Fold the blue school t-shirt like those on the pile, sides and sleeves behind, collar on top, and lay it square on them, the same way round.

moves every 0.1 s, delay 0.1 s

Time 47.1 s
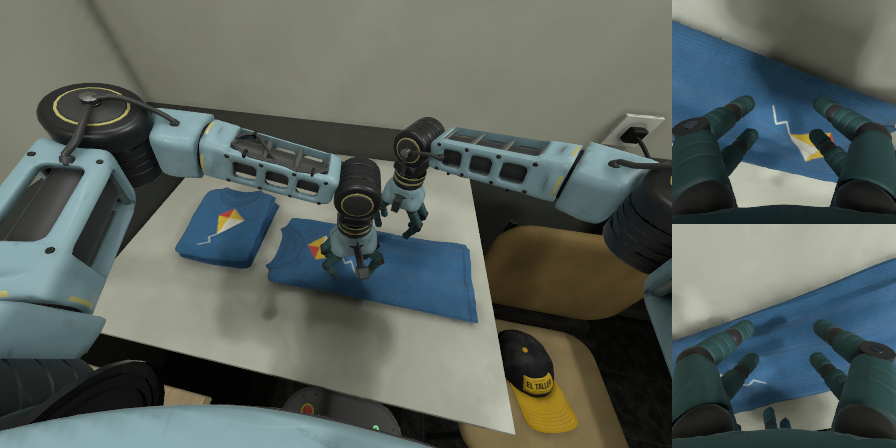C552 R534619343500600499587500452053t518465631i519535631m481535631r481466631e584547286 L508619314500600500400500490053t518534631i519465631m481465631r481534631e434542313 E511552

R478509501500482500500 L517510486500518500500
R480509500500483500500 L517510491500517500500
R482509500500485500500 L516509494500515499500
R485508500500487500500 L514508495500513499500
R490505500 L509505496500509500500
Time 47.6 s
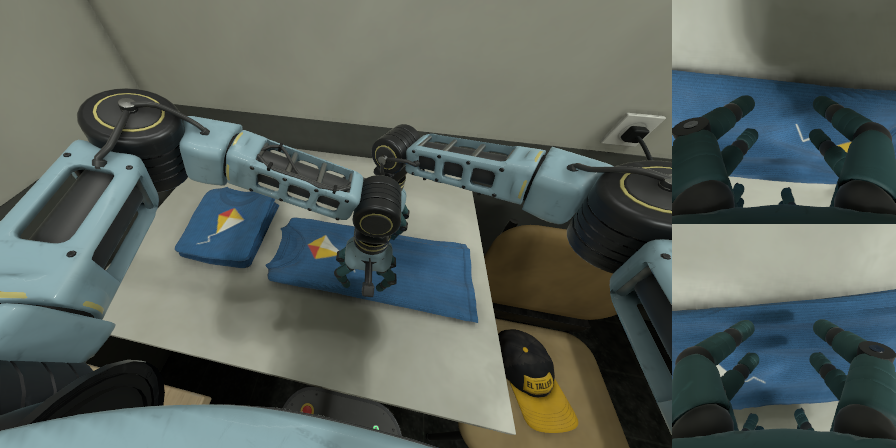C552 R526623343500600499597500474053t518465631i519535631m481535631r481466631e577550288 L515622309500600500401500514053t518534631i519465631m481465631r481534631e442544314 E511552

R494502499
R498500499501498500500 L502500499500502500500
L500500499
R500500499
hold
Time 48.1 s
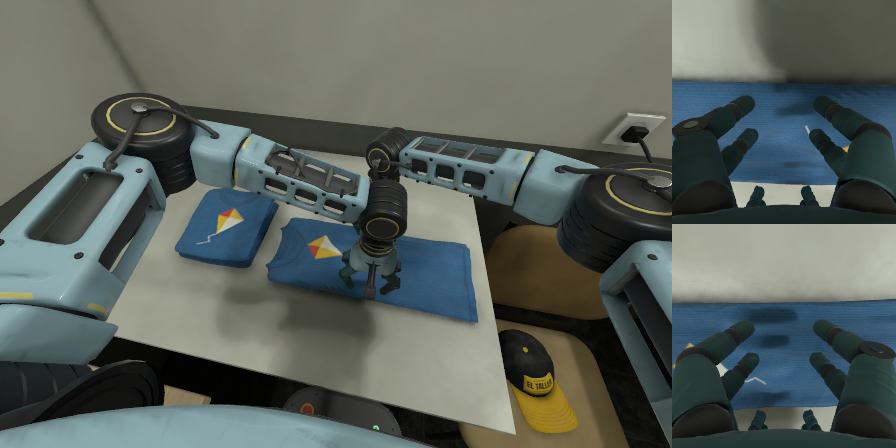C552 R524623344500600500598500480053t518465631i519535631m481535631r481466631e575551289 L517623308500600500402500520053t518534631i519465631m481465631r481534631e444545314 E511552

hold
hold
L500499500
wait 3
R500501499 L500502499
R500504499 L500505500
R500509499 L501510500
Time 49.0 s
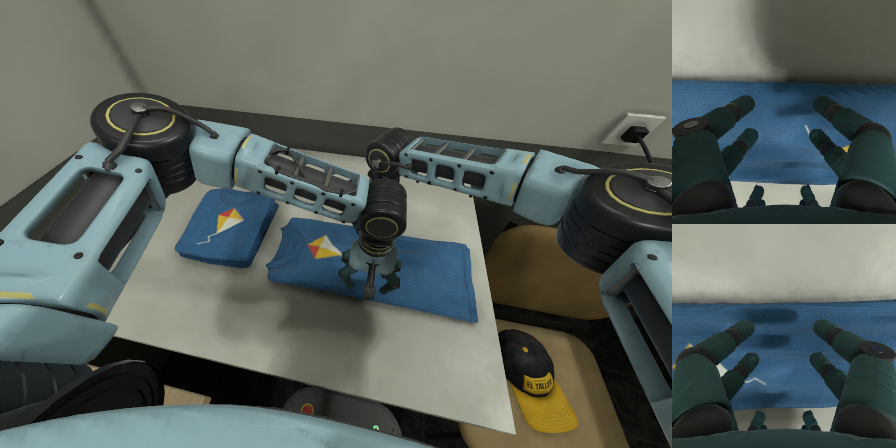C552 R524624344500600500598500480053t518465631i519535631m481535631r481466631e575551289 L517623309500600500402500520053t518534631i519465631m481465631r481534631e444545314 E511552

R501513498 L501513500
R501516498 L501516500
R501518498 L501518500
R500518499 L501518500
R500517498 L501517500
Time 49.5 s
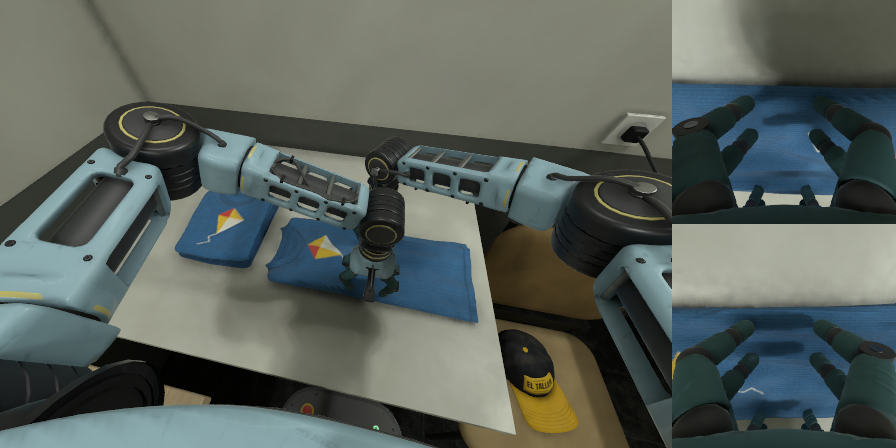C552 R524629343500600500598500480053t518465631i519535631m481535631r481466631e574553289 L517629309500600500402500520053t518534631i519465631m481465631r481534631e445548314 E511552

R500514499 L501514500
R501510499 L500511500
R500506499
R500503498
hold
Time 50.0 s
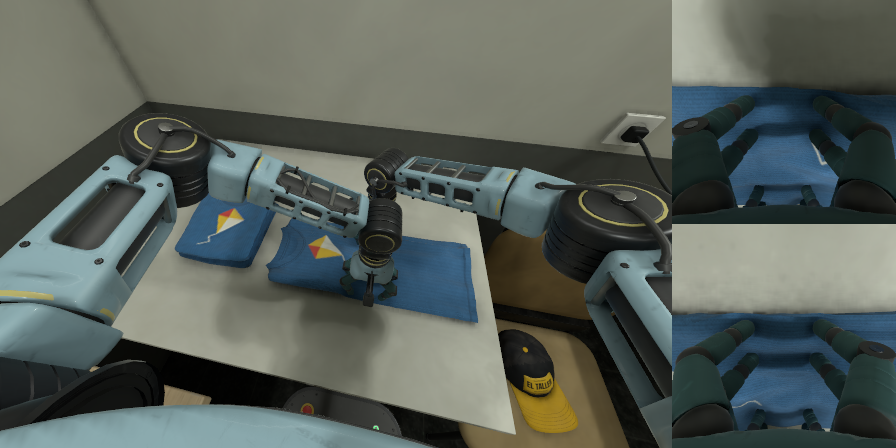C552 R524634343500600500598500480053t518465631i519534631m481534631r481466631e573556289 L517634309500600500402500520053t519534631i519465631m481465631r481534631e446552314 E511552

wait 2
Rt500505500i500495500m500495500r500505500 L500501499t500495500i500505500m500505500r500495500
R500502499
Rt500505500r500505500 Lt500495500
Rt500505500i500495500m500495500r500505500 Lt500495500i500505500m500505500r500495500
Rt500505500i500495500m500495500r500505500 Lt500495500i500505500m500505500
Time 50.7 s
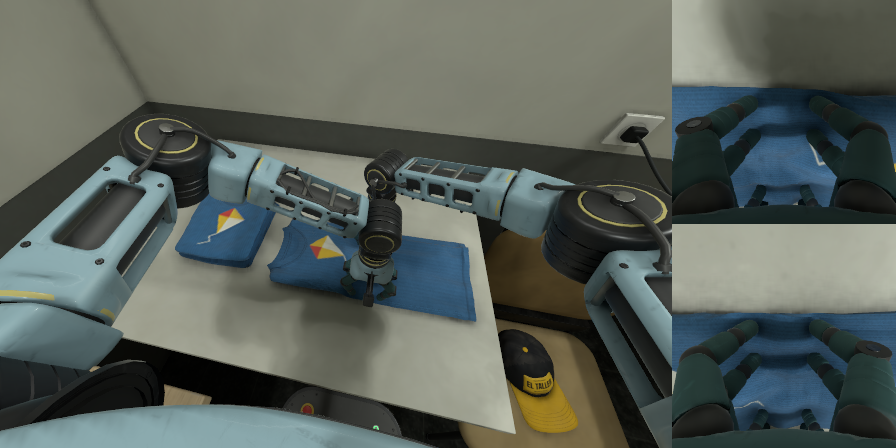C552 R524634344500600500598500480045t518469631i519530631m481532631r481469631e573556289 L518634310500600500402500520045t518530631i519469631m481468631r481531631e447552314 E511552

Rt500505500m500495500r500505500 Lt500495500i500505500r500496500
Rt500505500i500495500m500495500r500505500 Lt500495500i500505500m500505500r500496500
Rt500505500i500495500m500495500r500505500 Lt500495500i500505500m500505500r500496500
Rt500505500m500495500r500505500 Lt500495500i500505500m500505500r500496500
Rt500505500i500495500m500495500r500505500 Lt500495500i500505500m500505500r500496500
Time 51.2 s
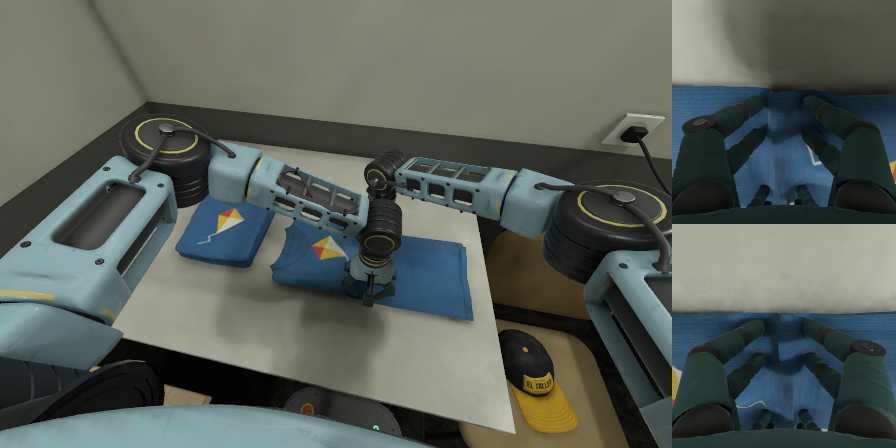C552 R524634344500600500598500480034t518475631i519525631m481527631r481474631e573556289 L518634310500600500402500520033t518524631i519475631m481473631r481527631e447552315 E511552

Rt500505500i500495500m500495500r500505500 Lt500495500i500505500m500505500r500496500
Rt500505500m500495500r500505500 Lt500495500i500505500m500505500r500496500
Rt500505500i500495500m500495500r500505500 Lt500495500i500505500m500505500r500501500
Rt500505500i500495500m500495500r500505500 Lt500495500i500505500m500505500
Rt500505500i500495500m500495500r500505500 Lt500494500i500505500
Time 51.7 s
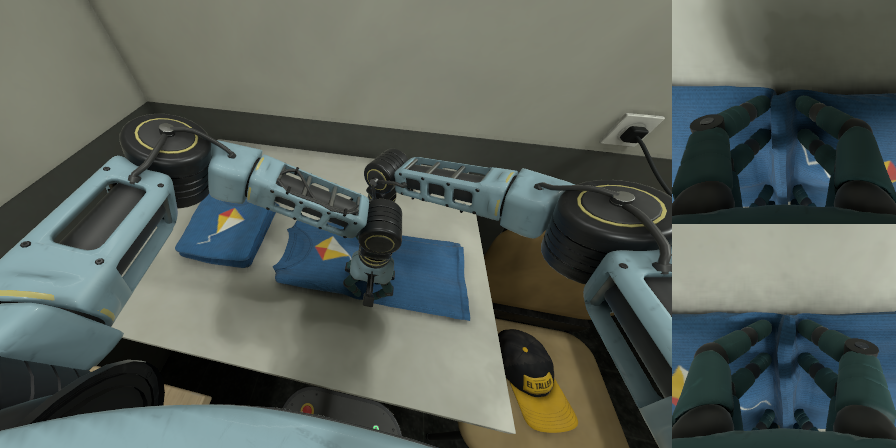C552 R524634344500600500598500480022t518482631i519520631m481521631r481480631e573556289 L518634310500600500402500520021t518518631i519481631m481480631r481522631e447552315 E511552

Rt500505500i500495500m500495500r500505500 Lt500494500i500505500m500504500
Rt500505500i500495500m500495500r500506500 Lt500494500i500505500m500504500
Rt500505500i500495500m500495500r500506500 Lt500494499i500505500m500504500
Rt500506500i500495500m500495500r500506500 Lt500494500i500505500m500504501
Rt500506500i500494500m500494500r500506500 L500502500t500493499i500506499m500504500
